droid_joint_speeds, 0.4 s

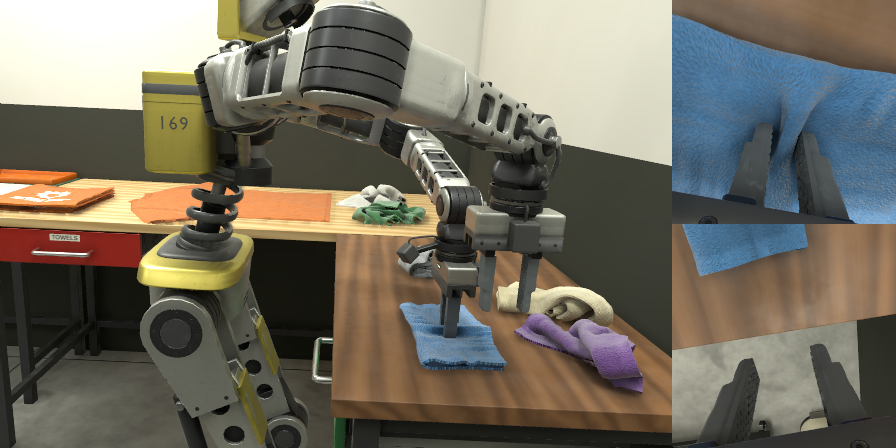R joints 104 64 -115 109 92 -76 -48, 412 -303 938, 0 0 -100, 100 3 0, 40. L joints 77 -10 -106 69 83 -72 -96, 390 -117 819, 0 0 -100, -3 100 0, 19. Torso joints 433. Base. Camera 173 -966 1184, 2 97 -22, 100 -1 5

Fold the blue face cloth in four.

[0.00, 0.00, 0.00, 0.00, 0.00, 0.00, 0.00, 0.64, 0.00, 0.00, 0.00, -0.01, 0.00, 0.00, 0.00, 0.93, 0.000, 0.000, 0.000, 0.000]
